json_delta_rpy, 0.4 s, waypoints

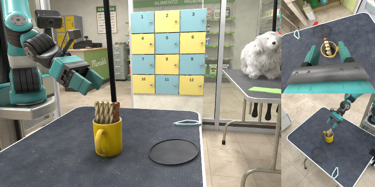R 633 -335 195, 84 -9 -54, -10 -99 1, 57. Camera 897 -882 308, -22 95 -23, 97 22 -2

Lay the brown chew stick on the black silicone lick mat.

{"arm": {"position": {"x": 32.5, "y": -8.0, "z": -50.0}, "rotation": {"roll": -3.0, "pitch": -9.0, "yaw": 0.3}}}
